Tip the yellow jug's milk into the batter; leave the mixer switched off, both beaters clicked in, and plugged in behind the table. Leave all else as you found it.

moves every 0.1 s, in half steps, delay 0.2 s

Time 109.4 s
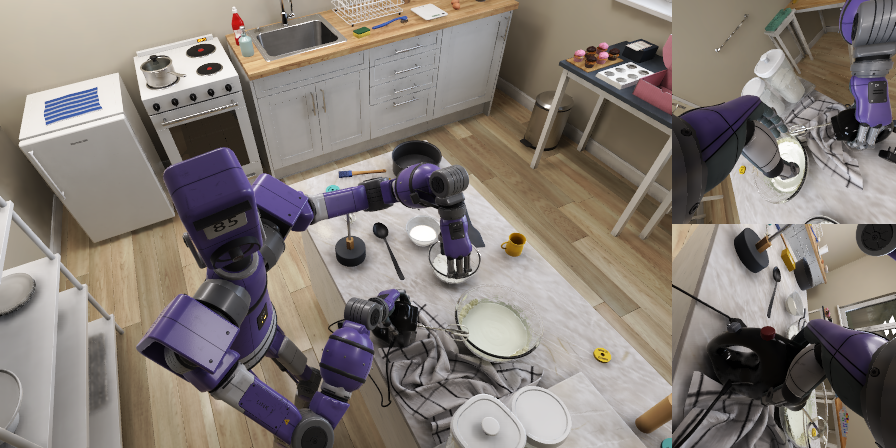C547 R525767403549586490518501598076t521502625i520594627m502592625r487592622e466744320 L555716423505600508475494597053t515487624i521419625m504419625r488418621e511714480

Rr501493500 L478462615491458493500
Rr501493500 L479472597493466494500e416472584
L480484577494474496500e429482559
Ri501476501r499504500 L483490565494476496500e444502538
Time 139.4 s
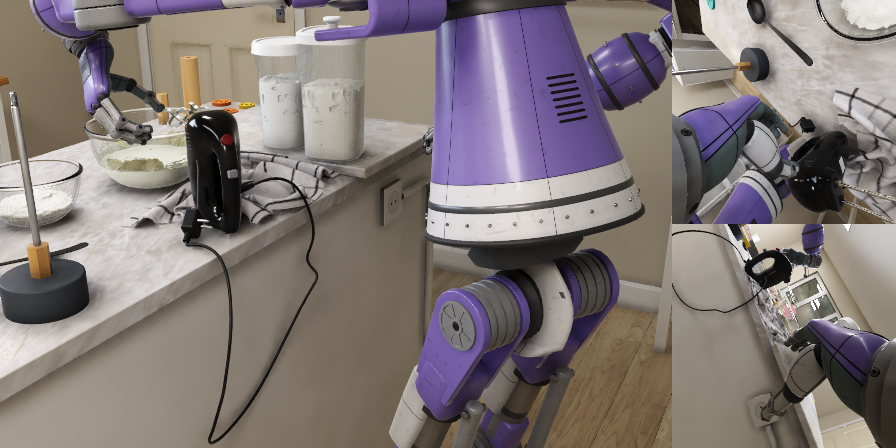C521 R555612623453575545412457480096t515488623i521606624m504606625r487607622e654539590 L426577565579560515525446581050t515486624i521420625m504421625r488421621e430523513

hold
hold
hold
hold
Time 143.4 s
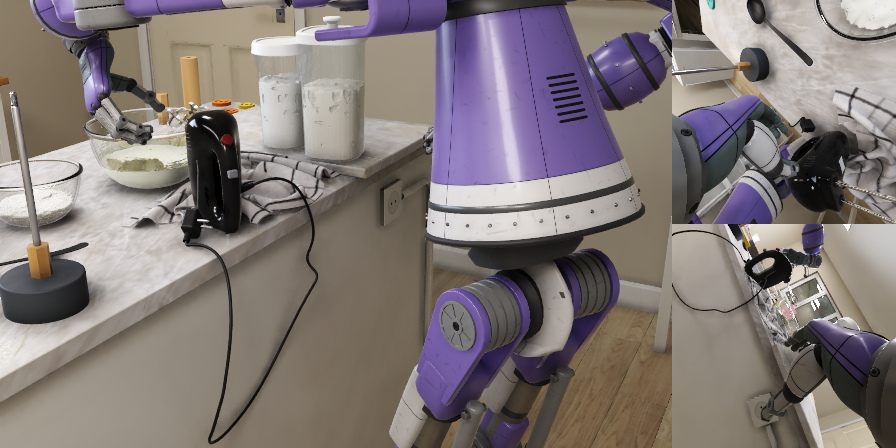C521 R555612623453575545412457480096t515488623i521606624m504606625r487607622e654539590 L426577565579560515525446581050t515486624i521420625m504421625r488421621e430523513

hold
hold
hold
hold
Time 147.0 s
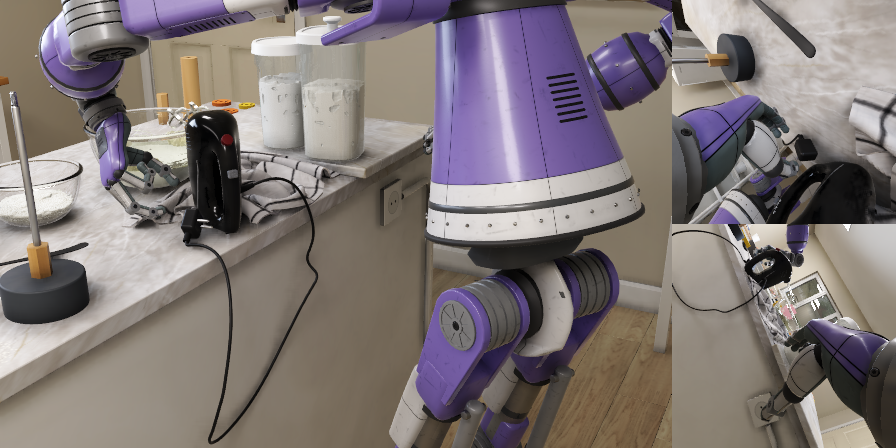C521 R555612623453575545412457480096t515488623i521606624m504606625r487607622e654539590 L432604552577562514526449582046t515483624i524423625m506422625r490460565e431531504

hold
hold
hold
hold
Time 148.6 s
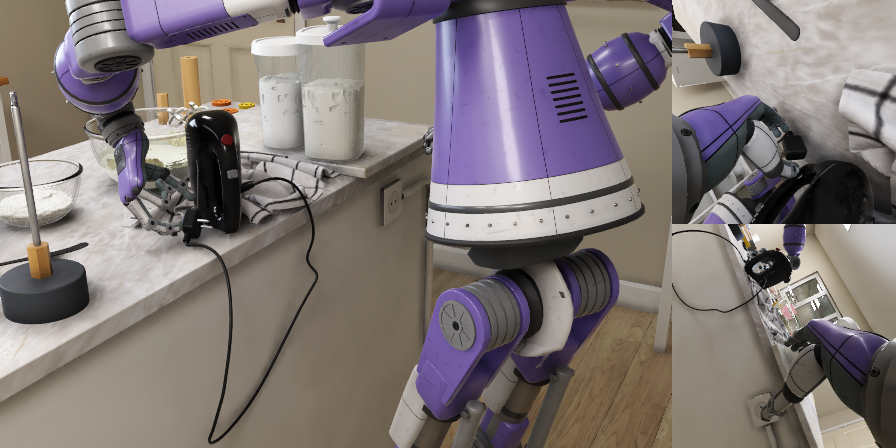C521 R555612623453575545412457480096t515488623i521606624m504606625r487607622e654539590 L439612554578562512528449582052t515487624i524420625m506420625r490460566e431534506

hold
hold
hold
Lt500498500i500502500m500501500
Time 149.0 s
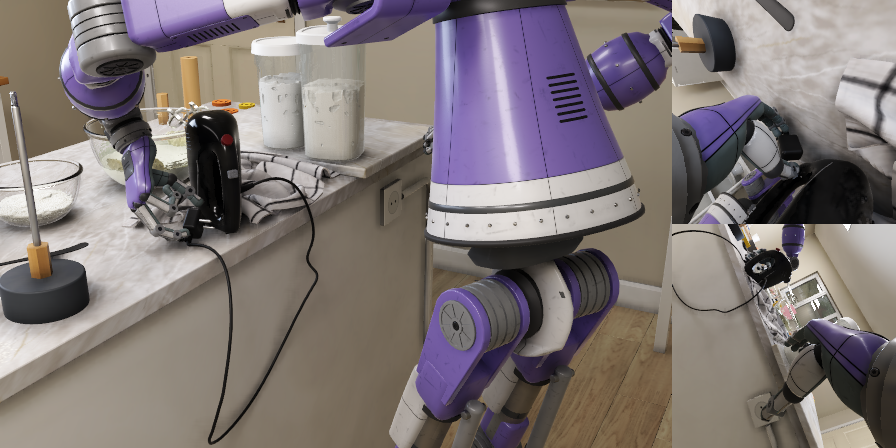C521 R555612623453575545412457480096t515488623i521606624m504606625r487607622e654539590 L440613554578562512528449582052t515487624i524420625m506420625r490460566e432535506

Lt500495500i500505500m500505500
Lt500495500
Lt500495500i500505500m500505500
Lt500496500i500505500m500505500
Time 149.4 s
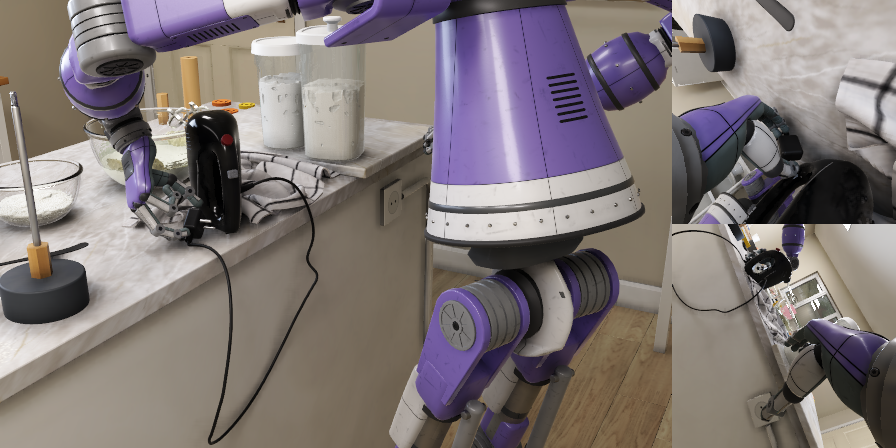C521 R555612623453575545412457480096t515488623i521606624m504606625r487607622e654539590 L440613554578562512528449582045t515483624i524424625m506424625r490460566e432535506

Lt500496500i500505500m500505500
Lt500497500i500505500m500505500
Lt500501500i500505500m500499500
Li500505500
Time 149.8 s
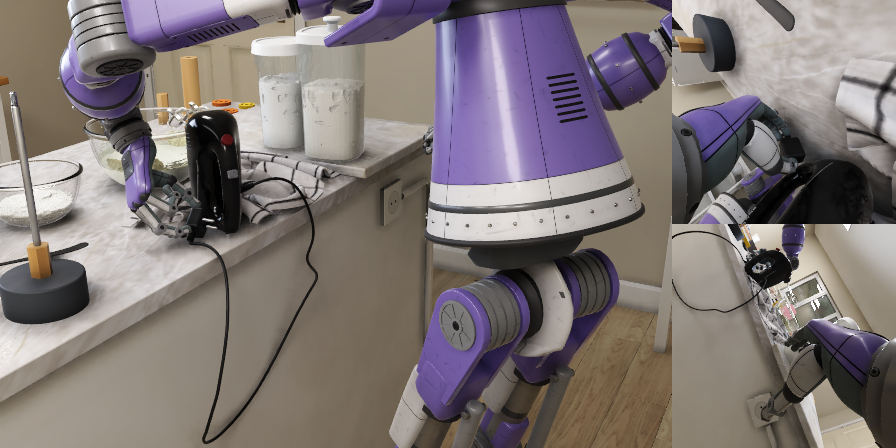C521 R555612623453575545412457480096t515488623i521606624m504606625r487607622e654539590 L440613554578562512528449582037t515480624i524429625m506428625r490460566e432535506

Lt500494499i500502499m500503499
Lt501486498i499504499m500508498r500500497
Lt501485498i499504499m500509498
Lt500491499i500502500m500506499r500500497
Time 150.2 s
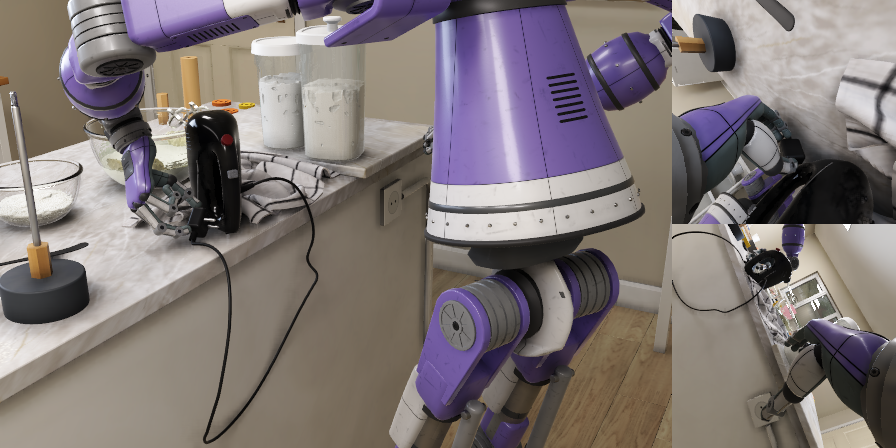C521 R555612623453575545412457480096t515488623i521606624m504606625r487607622e654539590 L440613554578562512528449582034t515479624i524433625m506428625r490460565e432535506

Lm500507499r500500497
Lt501489498i500502499m500508498r500500497
Lt501490498r500500497
Lt501491499i499500500r500499497
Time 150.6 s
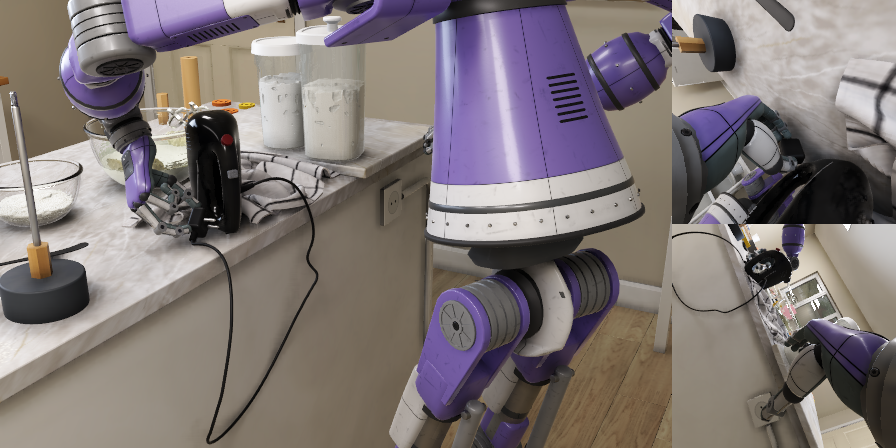C521 R555612623453575545412457480096t515488623i521606624m504606625r487607622e654539590 L440613554578562512528449581032t515479624i524434625m507428626r490460561e432535506

Lt501489498i499501500
Lt501487497i500503499m499509497r500499497
Lt501489498i500502500m499508498r500499498
Lt501488497
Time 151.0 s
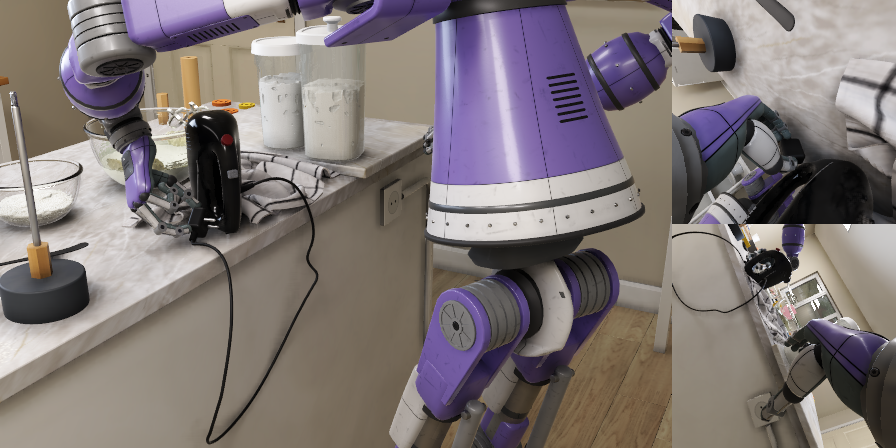C521 R555612623453575545412457480096t515488623i521606624m504606625r487607622e654539590 L440613554578562512528449581032t515478624i523434625m507428626r490459558e432535506

Lt501487497i500502499m500509497r500499499
Lr500499499
Li500503499
hold
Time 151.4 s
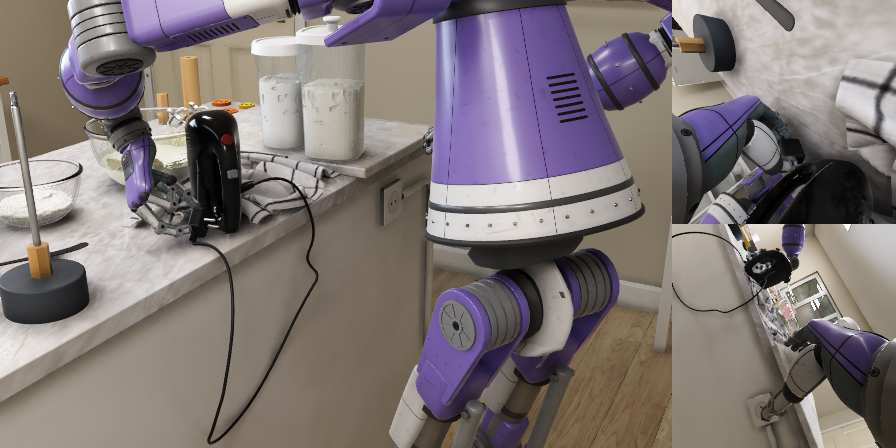C521 R555612623453575545412457480096t515488623i521606624m504606625r487607622e654539590 L440613554578562512528449581032t515478624i524434624m506428625r490458556e432535506

hold
hold
hold
hold
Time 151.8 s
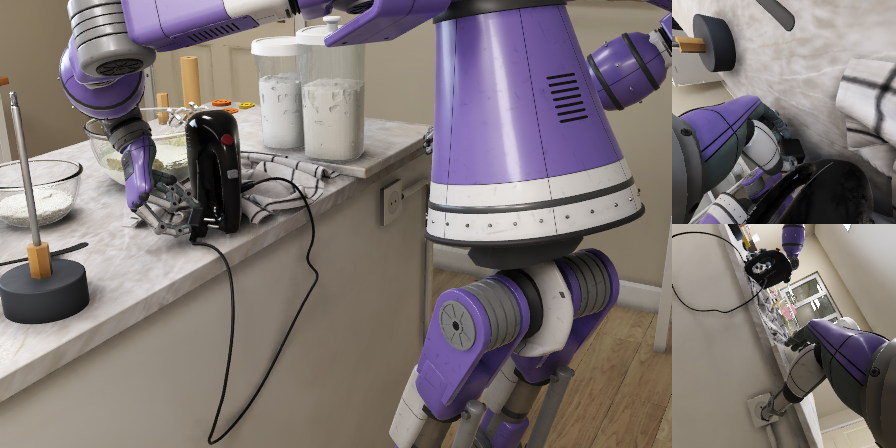C521 R555612623453575545412457480096t515488623i521606624m504606625r487607622e654539590 L440613554578562512528449582032t515478624i524434625m506428625r490457556e432535506

hold
hold
hold
hold
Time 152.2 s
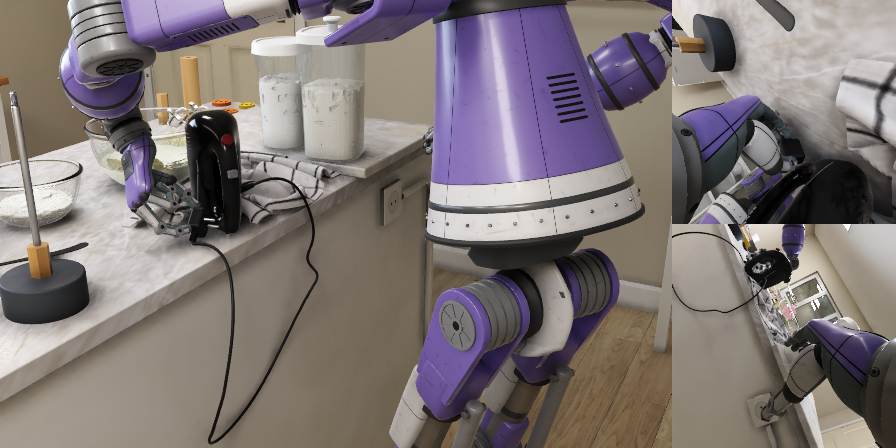C521 R555612623453575545412457480096t515488623i521606624m504606625r487607622e654539590 L440613554578562512528449582032t515478624i524434625m506428625r490457556e432535506

hold
hold
hold
hold
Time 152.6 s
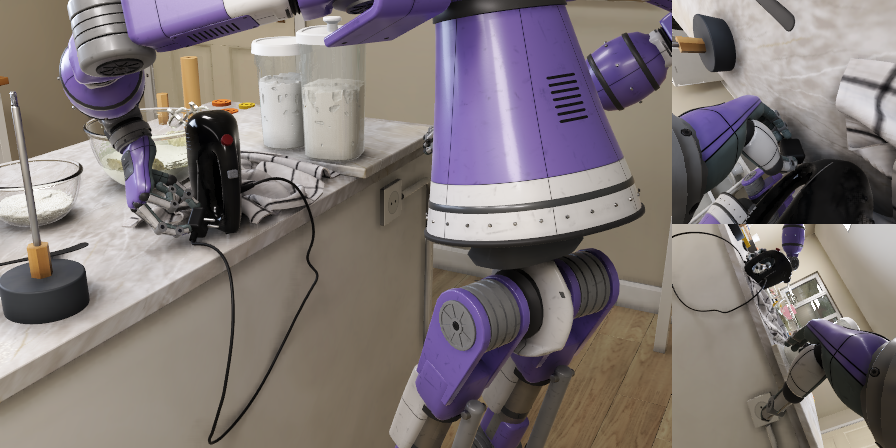C521 R555612623453575545412457480096t515488623i521606624m504606625r487607622e654539590 L440613554578562512528449582032t515478624i524434625m506428625r490457556e432535506

hold
hold
hold
hold
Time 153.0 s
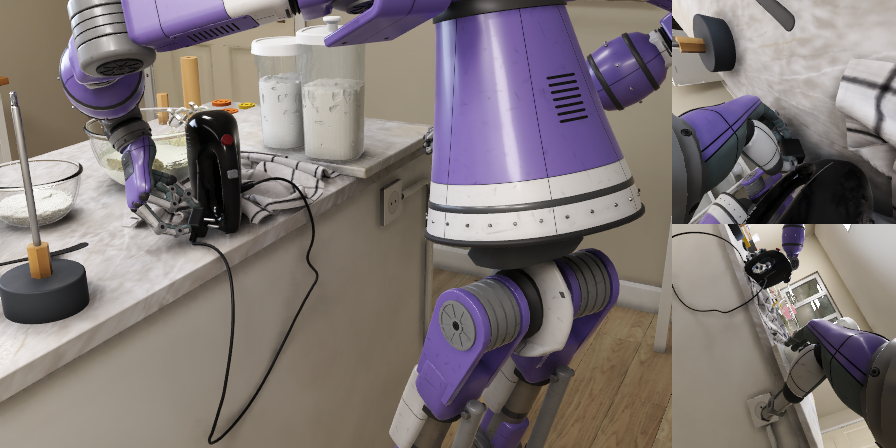C521 R555612623453575545412457480096t515488623i521606624m504606625r487607622e654539590 L440613554578562512528449582032t515478624i524434625m506428625r490457556e432535506

hold
hold
hold
hold
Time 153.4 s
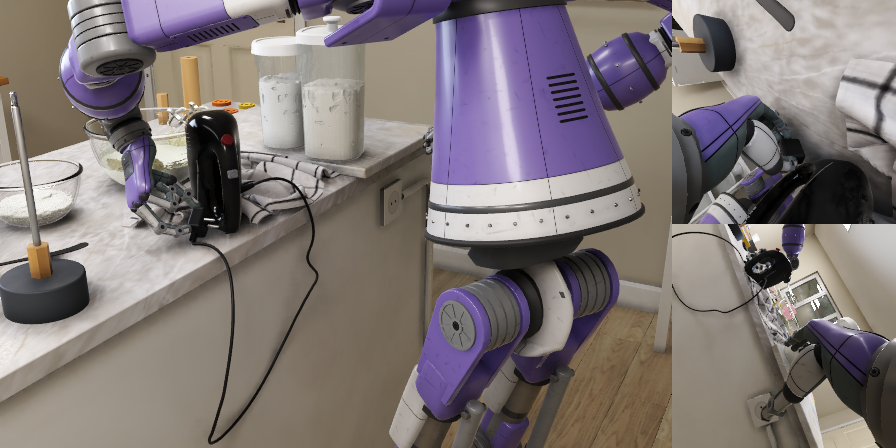C521 R555612623453575545412457480096t515488623i521606624m504606625r487607622e654539590 L440613554578562512528449582032t515478624i524434625m506428625r490457556e432535506

hold
hold
hold
hold
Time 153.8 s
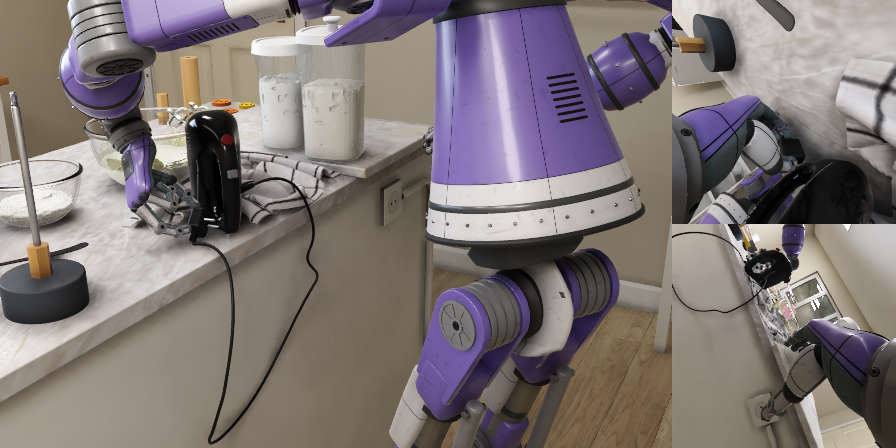C521 R555612623453575545412457480096t515488623i521606624m504606625r487607622e654539590 L440613554578562512528449582032t515478624i524434625m506428625r490457556e432535506

hold
hold
hold
hold
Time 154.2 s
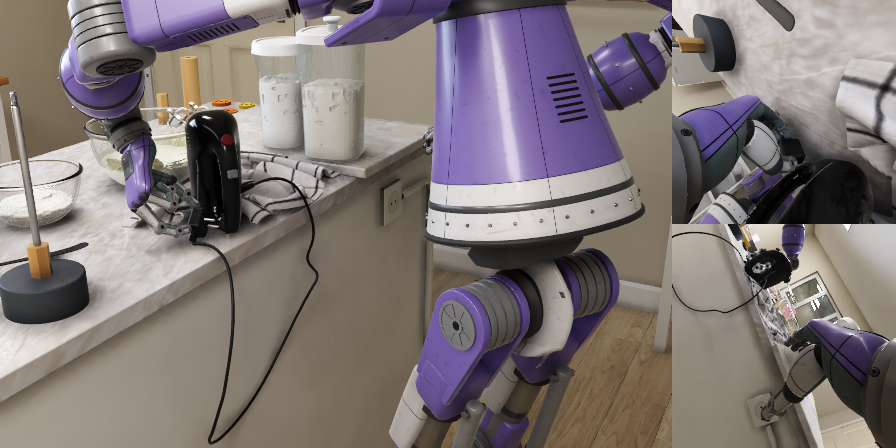C521 R555612623453575545412457480096t515488623i521606624m504606625r487607622e654539590 L440613554578562512528449582032t515478624i524434625m506428625r490457556e432535506

hold
hold
hold
hold
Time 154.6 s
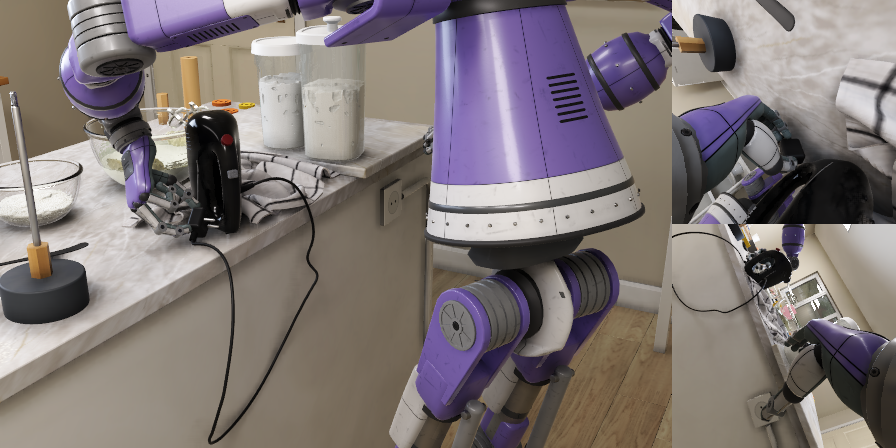C521 R555612623453575545412457480096t515488623i521606624m504606625r487607622e654539590 L440613554578562512528449582032t515478624i524434625m506428625r490457556e432535506

hold
hold
hold
Lt500487497
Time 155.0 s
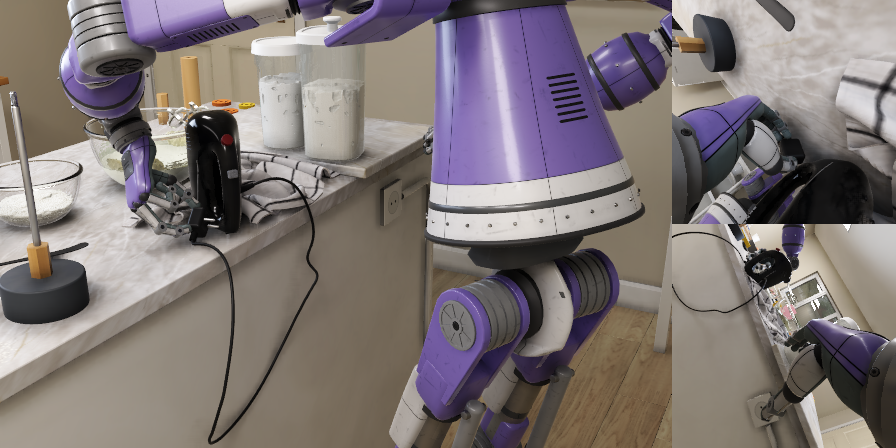C521 R555612623453575545412457480096t515488623i521606624m504606625r487607622e654539590 L440613554578562512528449582032t515478624i524434625m506428625r490457556e432535506

hold
hold
hold
hold
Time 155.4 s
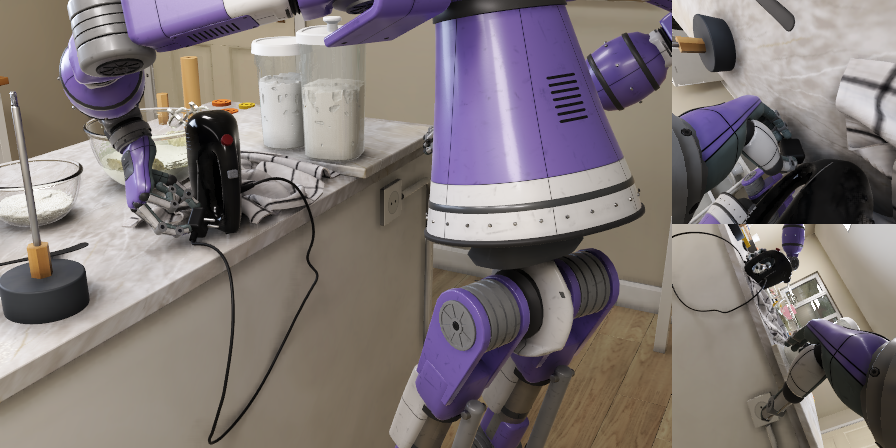C521 R555612623453575545412457480096t515488623i521606624m504606625r487607622e654539590 L440613554578562512528449582032t515478624i524434625m506428625r490457556e432535506

hold
hold
hold
hold
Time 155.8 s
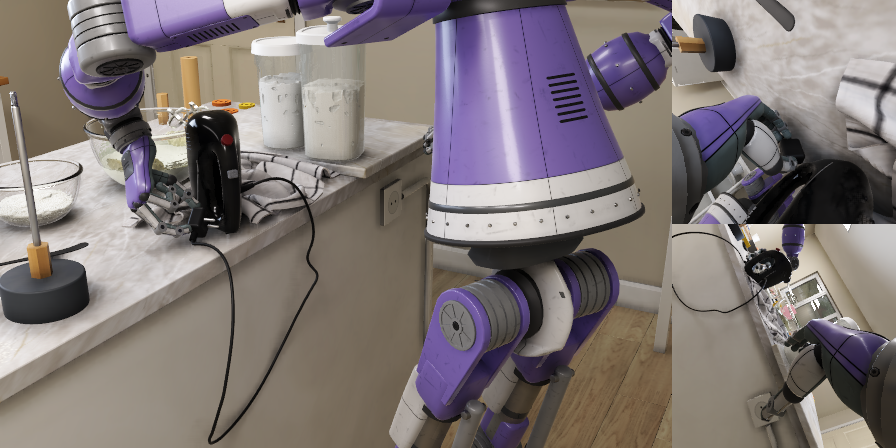C521 R555612623453575545412457480096t515488623i521606624m504606625r487607622e654539590 L440613554578562512528449582032t515478624i524434625m506428625r490457556e432535506

hold
hold
hold
hold
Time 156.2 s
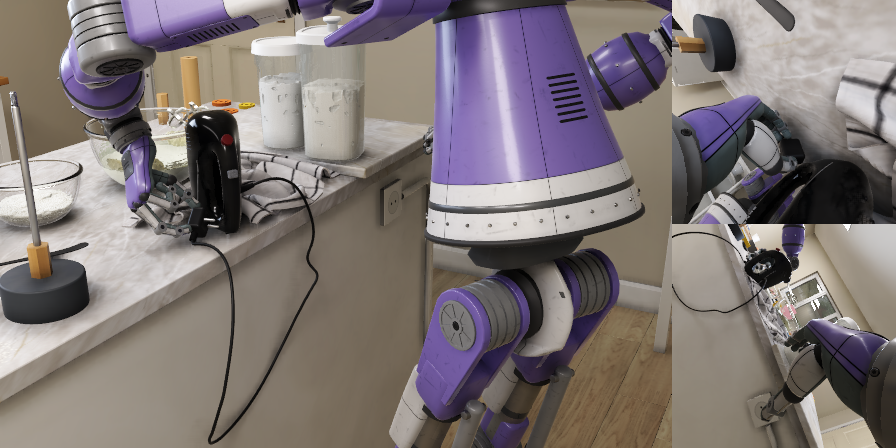C521 R555612623453575545412457480096t515488623i521606624m504606625r487607622e654539590 L440613554578562512528449582032t515478624i524434625m506428625r490457556e432535506

hold
hold
hold
hold
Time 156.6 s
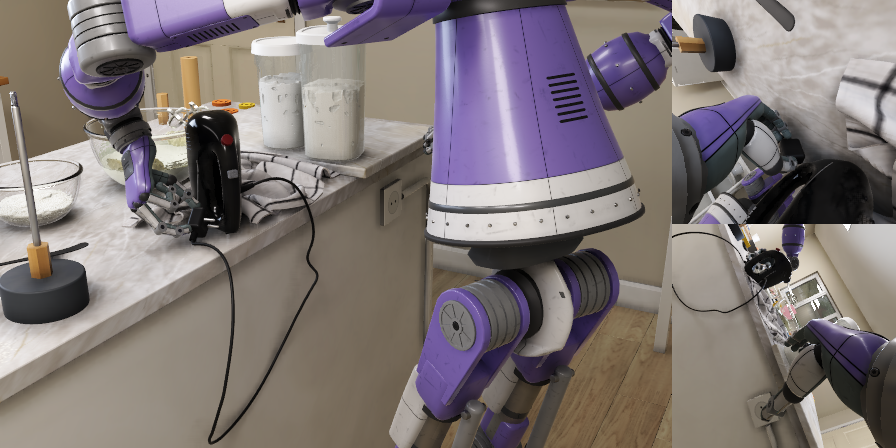C521 R555612623453575545412457480096t515488623i521606624m504606625r487607622e654539590 L440613554578562512528449582032t515478624i524434625m506428625r490457556e432535506

hold
hold
hold
hold
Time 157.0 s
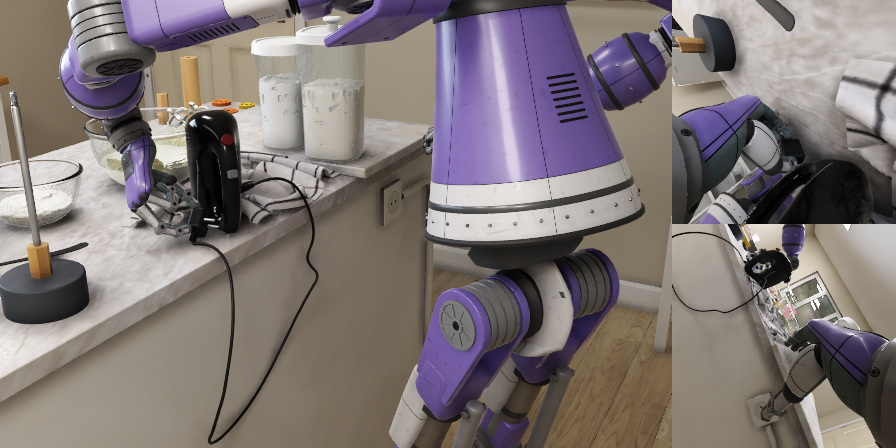C521 R555612623453575545412457480096t515488623i521606624m504606625r487607622e654539590 L440613554578562512528449582032t515478624i524434625m506428625r490457556e432535506

hold
hold
hold
hold
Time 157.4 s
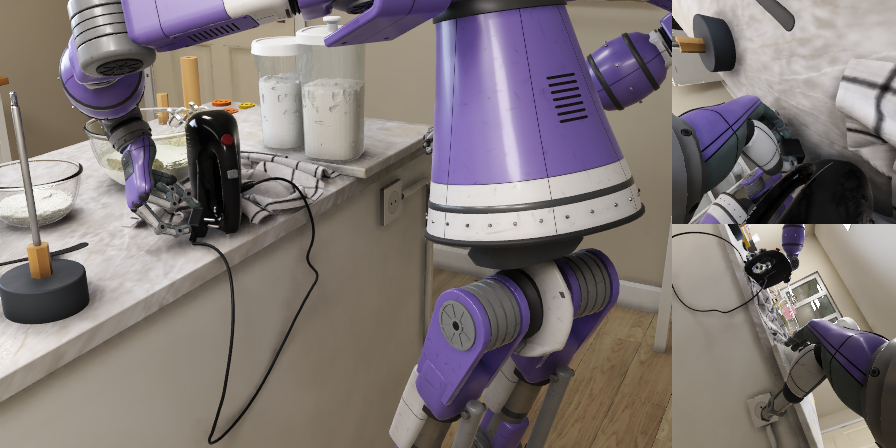C521 R555612623453575545412457480096t515488623i521606624m504606625r487607622e654539590 L440613554578562512528449582032t515478624i524434625m506428625r490457556e432535506

hold
hold
hold
hold
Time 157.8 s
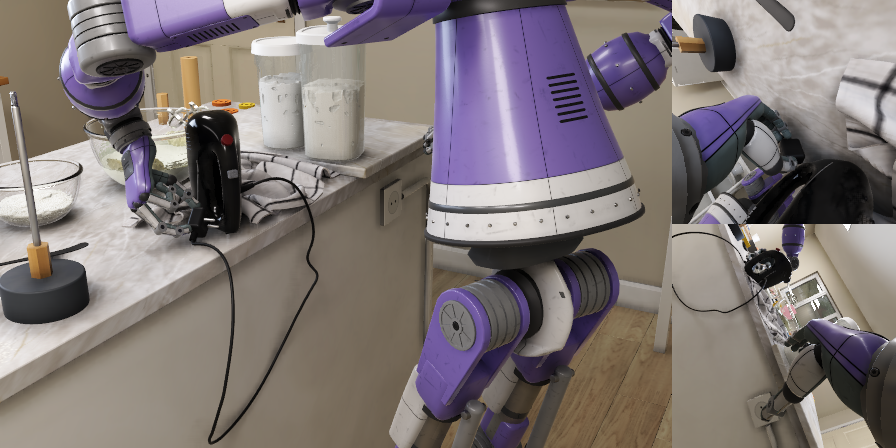C521 R555612623453575545412457480096t515488623i521606624m504606625r487607622e654539590 L440613554578562512528449582032t515478624i524434625m506428625r490457556e432535506

hold
hold
hold
hold
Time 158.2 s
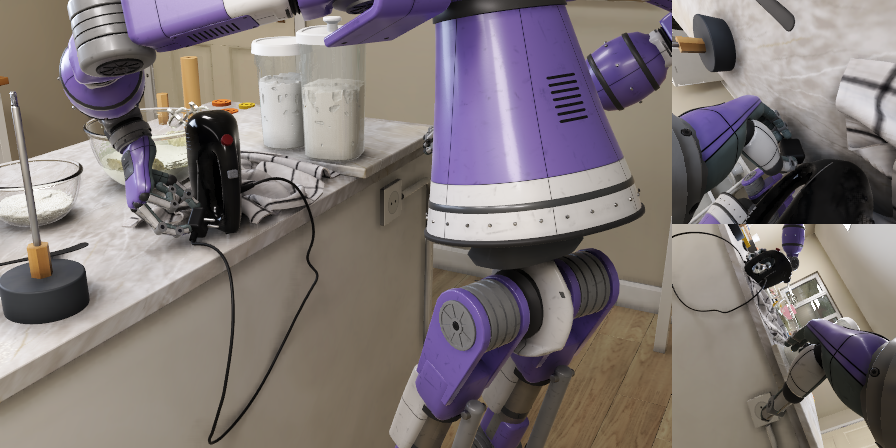C521 R555612623453575545412457480096t515488623i521606624m504606625r487607622e654539590 L440613554578562512528449582032t515478624i524434625m506428625r490457556e432535506

hold
hold
hold
hold
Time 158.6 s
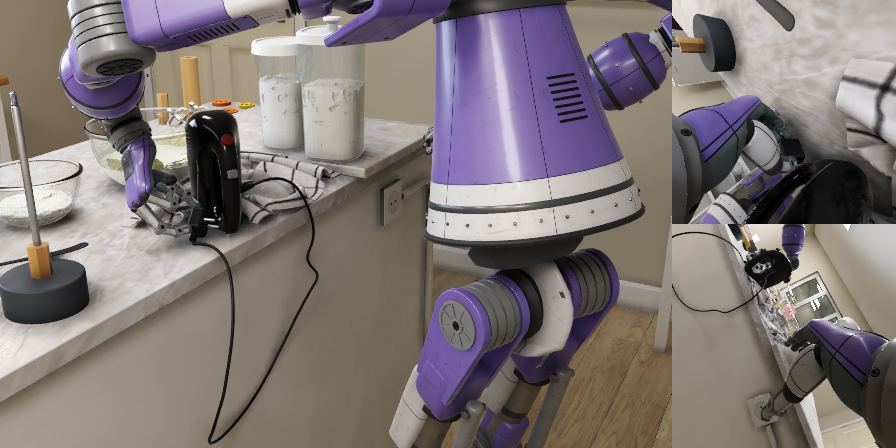C521 R555612623453575545412457480096t515488623i521606624m504606625r487607622e654539590 L440613554578562512528449582032t515478624i524434625m506428625r490457556e432535506

hold
hold
hold
hold
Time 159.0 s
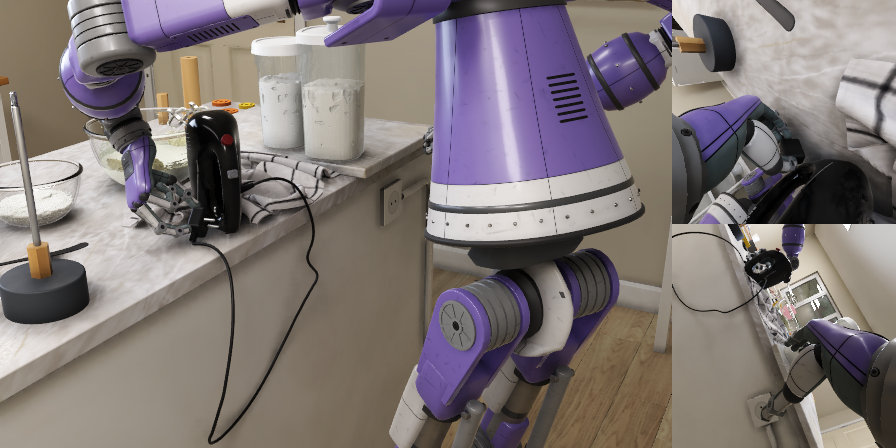C521 R555612623453575545412457480096t515488623i521606624m504606625r487607622e654539590 L440613554578562512528449582032t515478624i524434625m506428625r490457556e432535506

hold
hold
hold
hold
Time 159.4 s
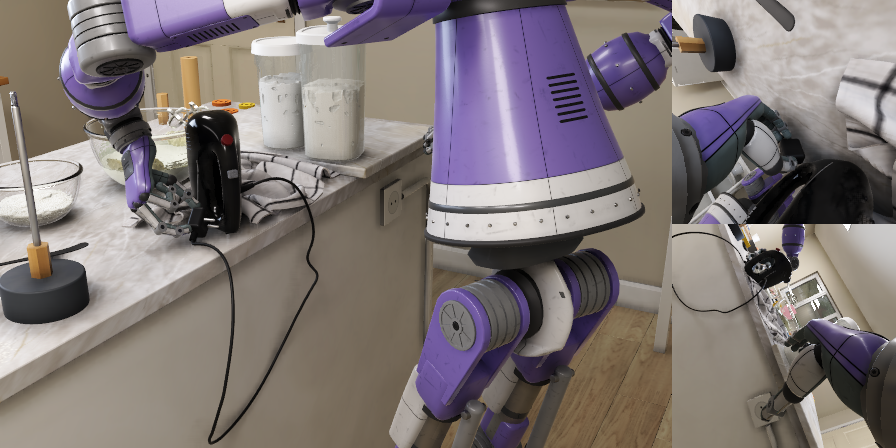C521 R555612623453575545412457480096t515488623i521606624m504606625r487607622e654539590 L440613554578562512528449582032t515478624i524434625m506428625r490457556e432535506

hold
hold
hold
hold
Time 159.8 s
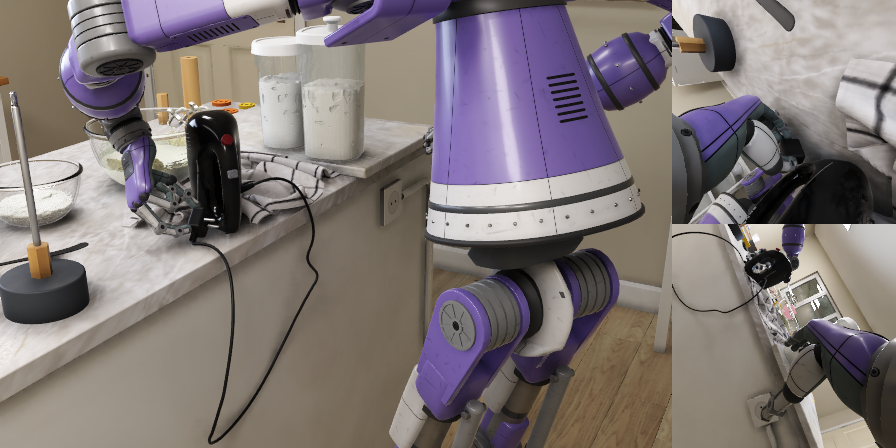C521 R555612623453575545412457480096t515488623i521606624m504606625r487607622e654539590 L440613554578562512528449582032t515478624i524434625m506428625r490457556e432535506

hold
hold
hold
hold
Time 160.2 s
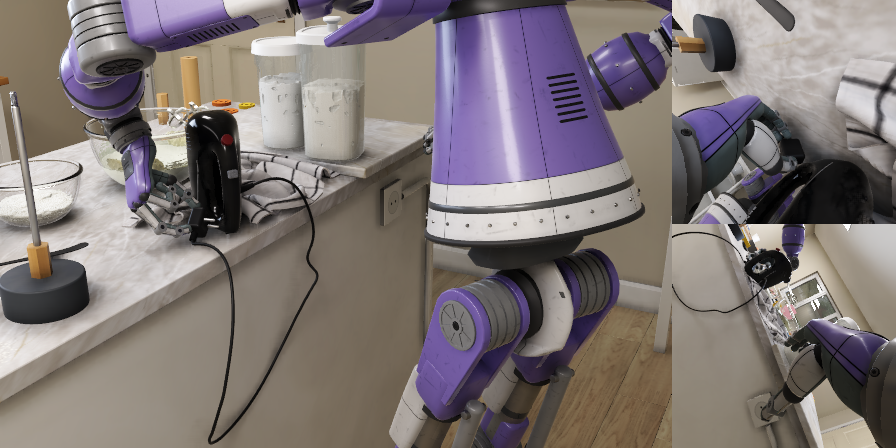C521 R555612623453575545412457480096t515488623i521606624m504606625r487607622e654539590 L440613554578562512528449582032t515478624i524434625m506428625r490457556e432535506

hold
hold
hold
hold
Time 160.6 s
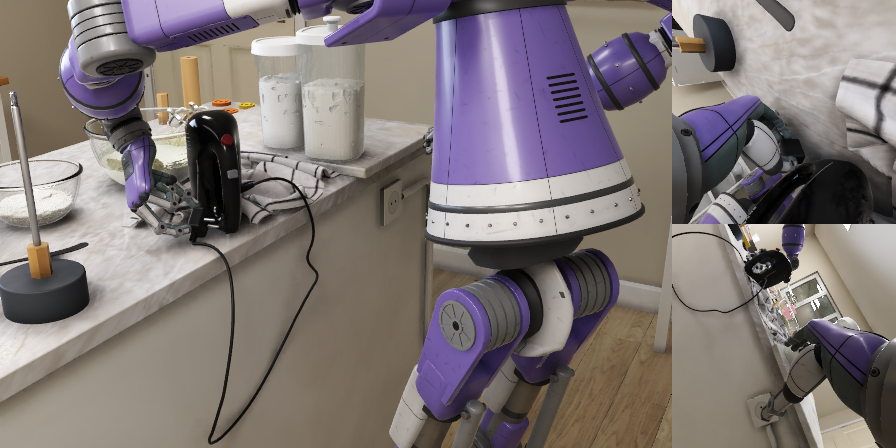C521 R555612623453575545412457480096t515488623i521606624m504606625r487607622e654539590 L440613554578562512528449582032t515478624i524434625m506428625r490457556e432535506

hold
hold
hold
hold
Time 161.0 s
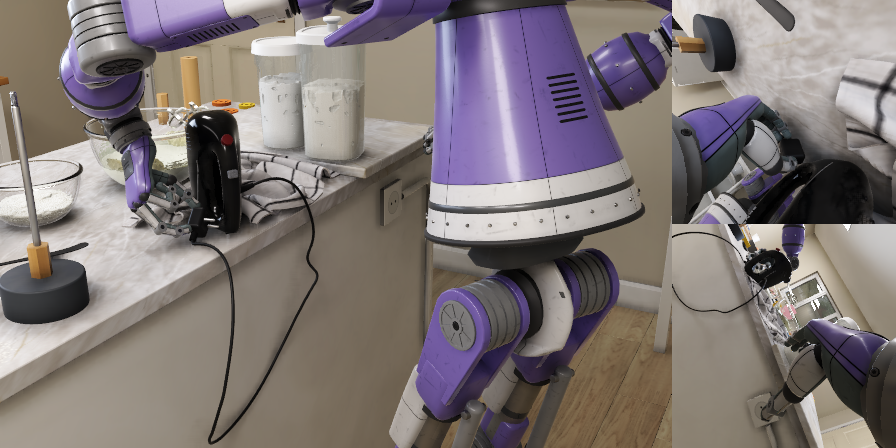C521 R555612623453575545412457480096t515488623i521606624m504606625r487607622e654539590 L440613554578562512528449582032t515478624i524434625m506428625r490457556e432535506

hold
hold
hold
hold
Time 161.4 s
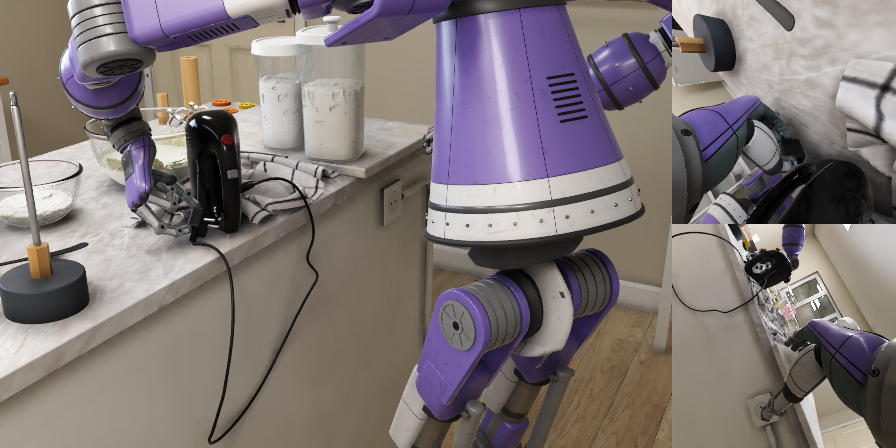C521 R555612623453575545412457480096t515488623i521606624m504606625r487607622e654539590 L440613554578562512528449582032t515478624i524434625m506428625r490457556e432535506

hold
hold
Lt500488498m500510497
hold
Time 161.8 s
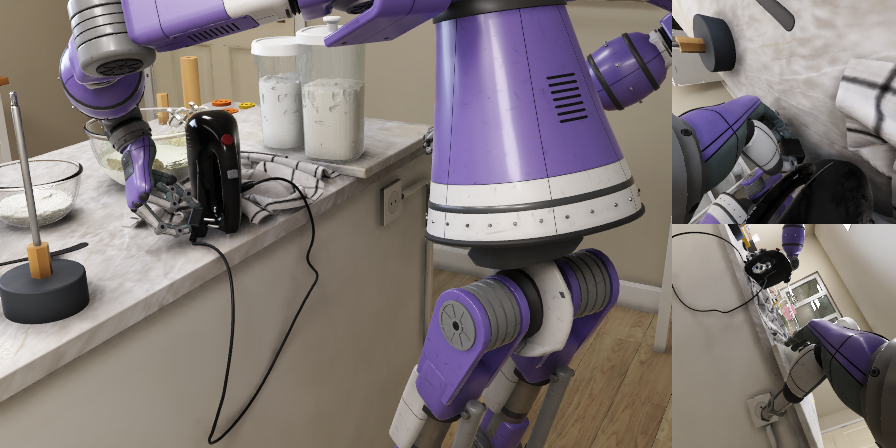C521 R555612623453575545412457480096t515488623i521606624m504606625r487607622e654539590 L440613554578562512528449582032t515478624i524434625m506428625r490457556e432535506

hold
hold
hold
hold
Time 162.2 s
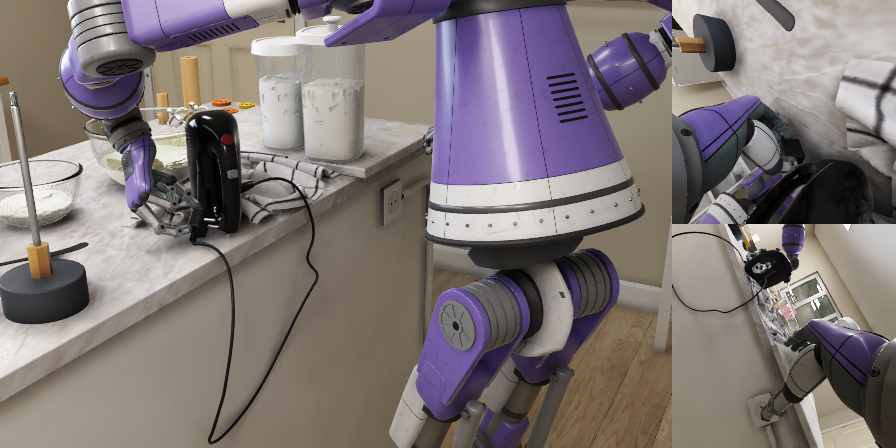C521 R555612623453575545412457480096t515488623i521606624m504606625r487607622e654539590 L440613554578562512528449582032t515479624i524435625m506428625r490457556e432535506

hold
hold
hold
hold
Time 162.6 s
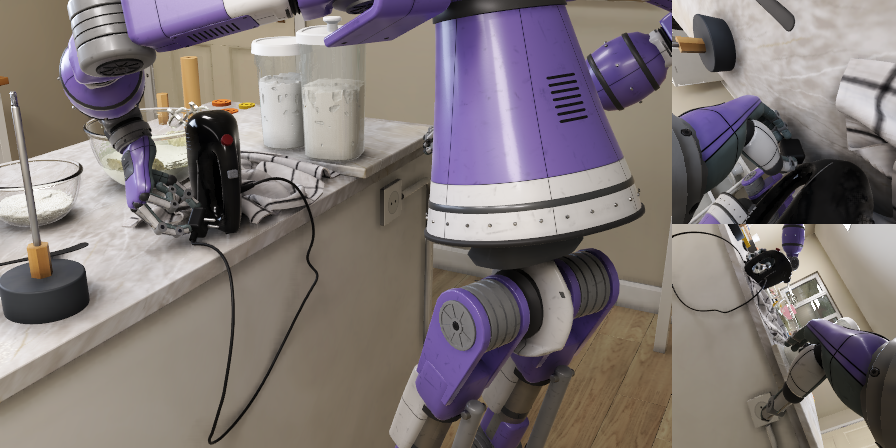C521 R555612623453575545412457480096t515488623i521606624m504606625r487607622e654539590 L440613554578562512528449582032t515479624i524435625m506428625r490457556e432535506

hold
hold
hold
hold
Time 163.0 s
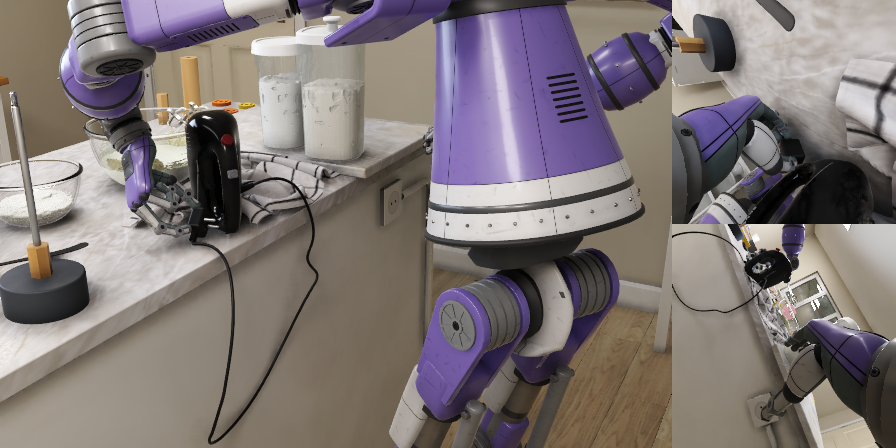C521 R555612623453575545412457480096t515488623i521606624m504606625r487607622e654539590 L440613554578562512528449582032t515479624i524435625m506428625r490457556e432535506

hold
hold
hold
hold
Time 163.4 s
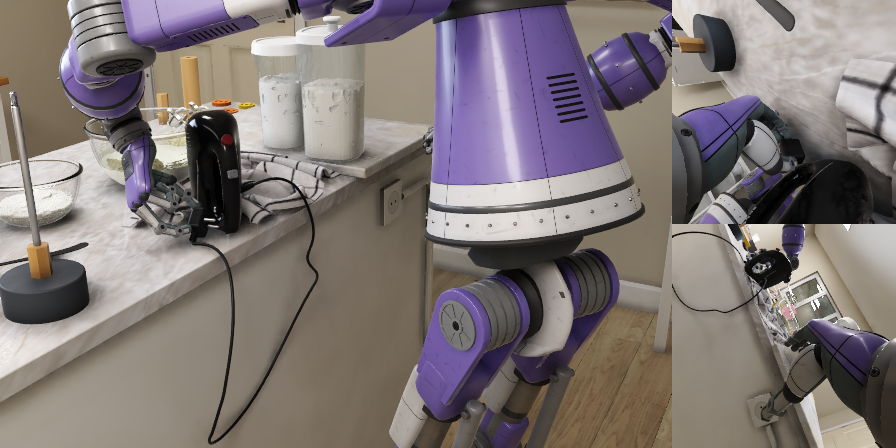C521 R555612623453575545412457480096t515488623i521606624m504606625r487607622e654539590 L440613554578562512528449582032t515479624i524435625m506428625r490457556e432535506

hold
hold
hold
hold
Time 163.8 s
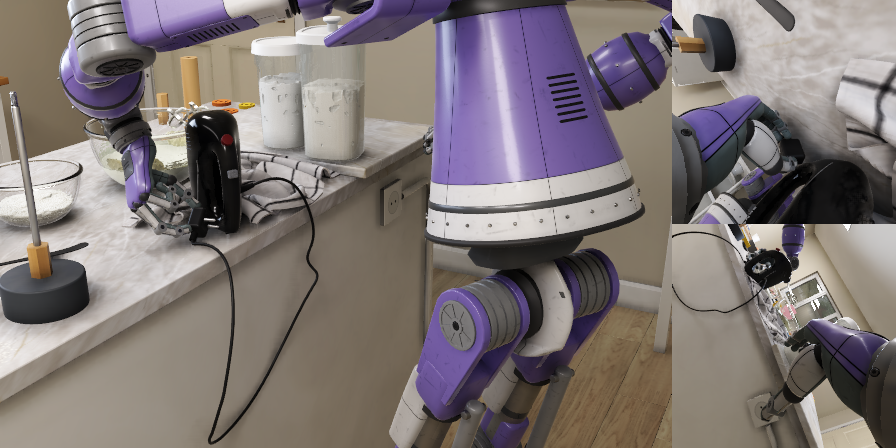C521 R555612623453575545412457480096t515488623i521606624m504606625r487607622e654539590 L440613554578562512528449582032t515479624i524435625m506428625r490457556e432535506

hold
hold
hold
hold
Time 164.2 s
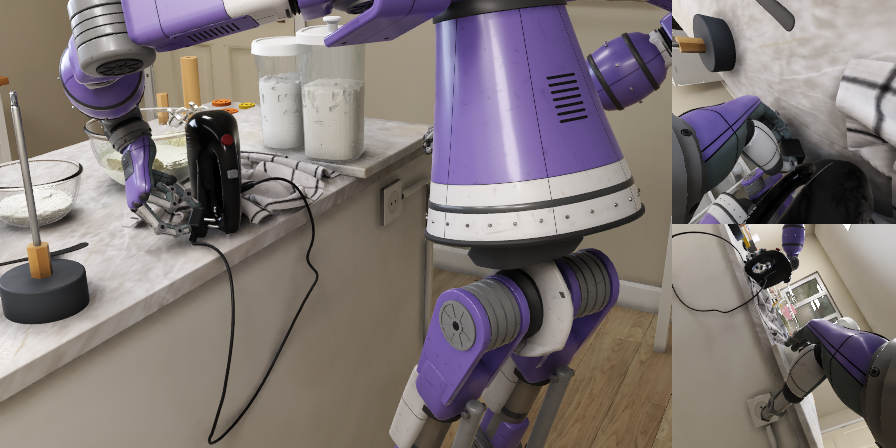C521 R555612623453575545412457480096t515488623i521606624m504606625r487607622e654539590 L440613554578562512528449582032t515479624i524435625m506428625r490457556e432535506

hold
hold
hold
hold
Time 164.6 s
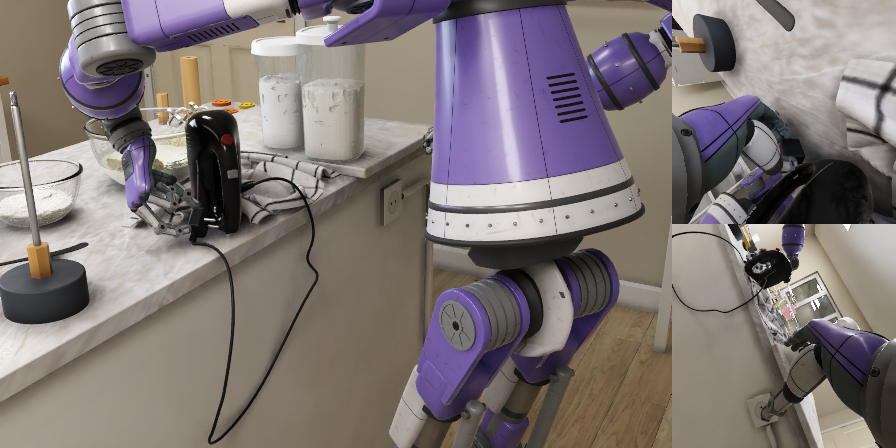C521 R555612623453575545412457480096t515488623i521606624m504606625r487607622e654539590 L440613554578562512528449582032t515479624i524435625m506428625r490457556e432535506

hold
hold
hold
hold
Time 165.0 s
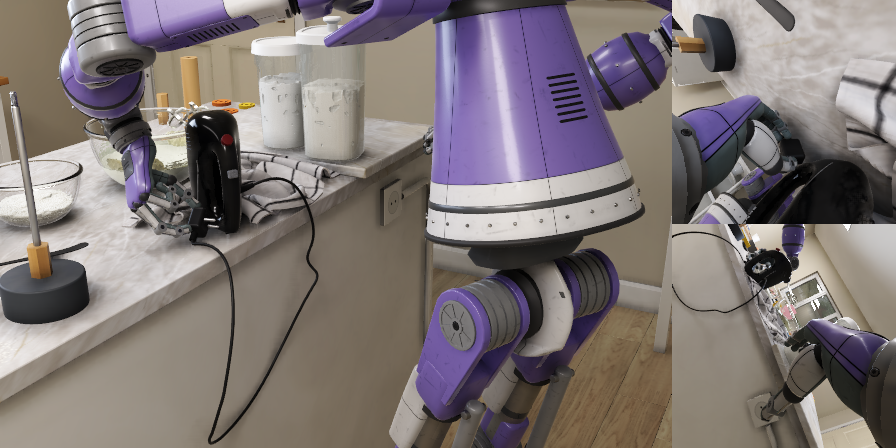C521 R555612623453575545412457480096t515488623i521606624m504606625r487607622e654539590 L440613554578562512528449582032t515479624i524435625m506428625r490457556e432535506

hold
hold
hold
hold
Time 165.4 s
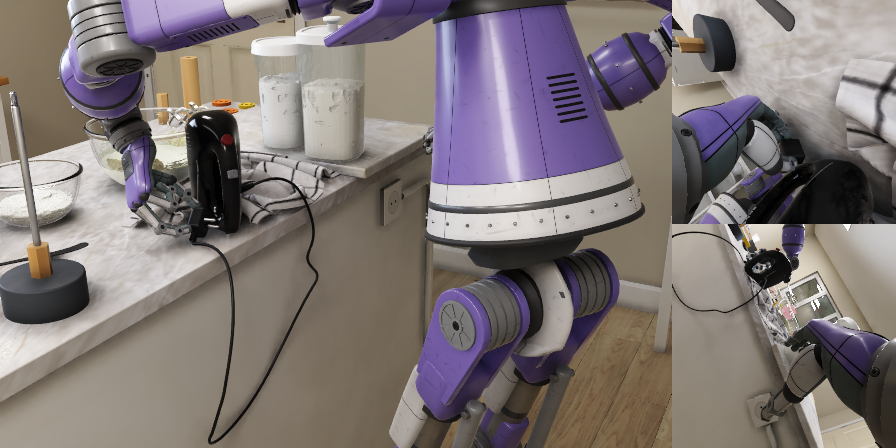C521 R555612623453575545412457480096t515488623i521606624m504606625r487607622e654539590 L440613554578562512528449582032t515479624i524435625m506428625r490457556e432535506

hold
hold
hold
Li499502499m500510496
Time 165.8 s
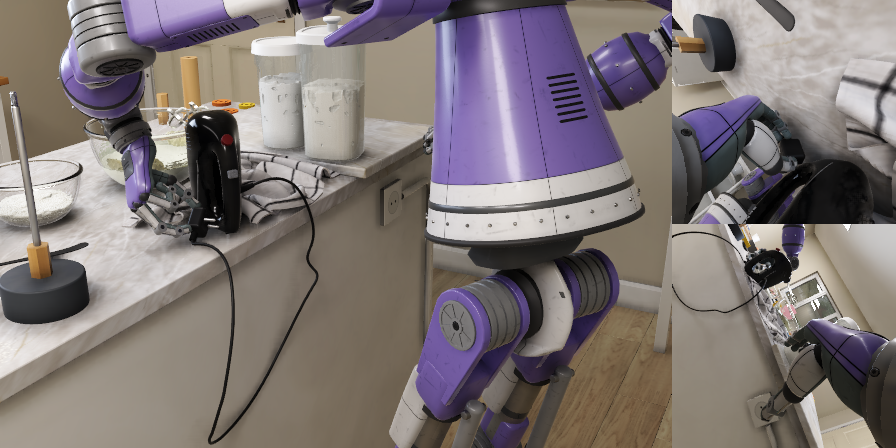C521 R555612623453575545412457480096t515488623i521606624m504606625r487607622e654539590 L440613554578562512528449582032t515479624i524435625m506428625r490457556e432535506

hold
hold
hold
hold
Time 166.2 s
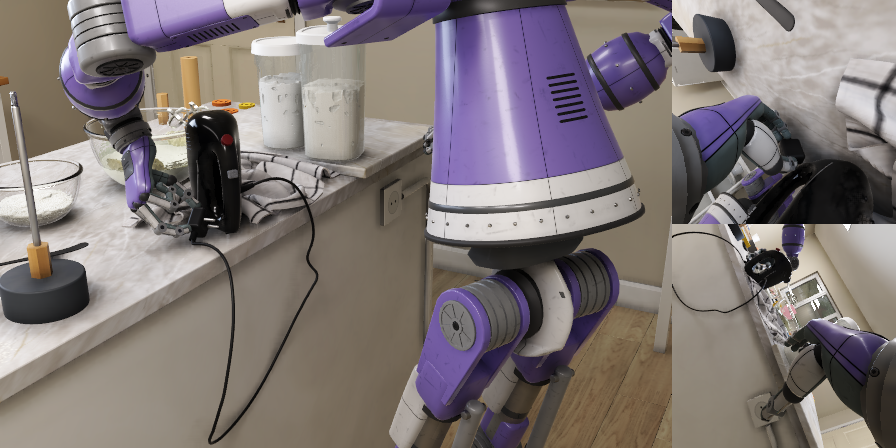C521 R555612623453575545412457480096t515488623i521606624m504606625r487607622e654539590 L440613554578562512528449582032t515479624i523435624m507429625r490457556e432535506

hold
hold
hold
hold
